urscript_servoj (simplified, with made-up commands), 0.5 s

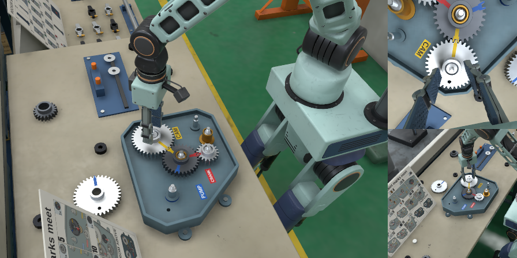R joints -28 34 -44 120 36 40 -3, 440 -65 89, 0 0 -100, 60 80 0, 49. Torso joints 406. Base. Camera 605 551 828, -27 -60 -75, -94 34 7
servoj([-0.4861, 0.5866, -0.7736, 2.0910, 0.6369, 0.7055, -0.0592])
rq_move(164)
set_torso([0.406])
set_base([0.000, 0.000, 0.0000])

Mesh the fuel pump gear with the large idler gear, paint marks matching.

servoj([-0.5226, 0.6435, -0.7476, 1.8235, 0.5514, 0.8939, -0.1087])
